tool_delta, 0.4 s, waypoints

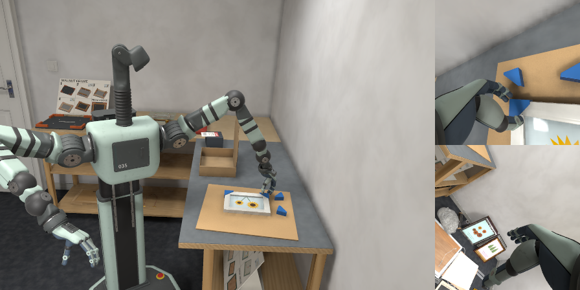R -356 672 716, 14 94 -33, 98 -18 -10, 81, tips 13 -10 103, 18 89 104, 3 90 105, -11 90 102. L 278 789 1350, -22 95 -20, -72 -30 -63, 39, tips 12 -14 104, 20 -65 105, 5 -65 105, -8 -34 51. Base. Camera 831, 2 38 92, 100 -5 0

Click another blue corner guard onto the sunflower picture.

R500500500500500500500 L500518494500500500501t500500500i500500500m500500500r500500504 B500500500
